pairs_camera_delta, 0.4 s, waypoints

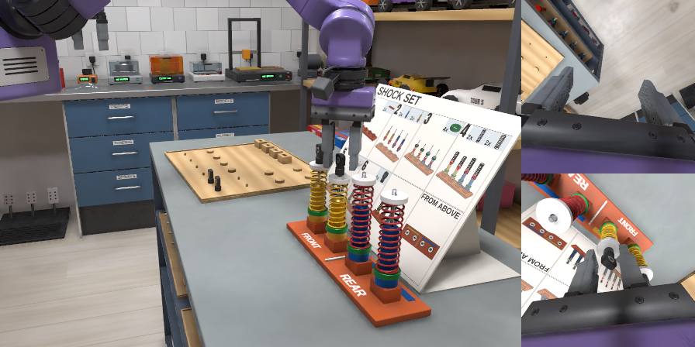R 134 -22 779, 1 95 32, -94 -10 34, 32. L -494 -372 1353, 0 95 31, -86 -15 48, 94. Base. Camera 1220, 0 -95 -31

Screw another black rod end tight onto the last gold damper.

R: position x=-1 y=+0 z=+0 rotation rx=-0.3 ry=-36.3 rz=-12.3 grip=-32 | L: position x=+0 y=+0 z=+0 | base forward=+0 left=+0 turn_left=+0.0
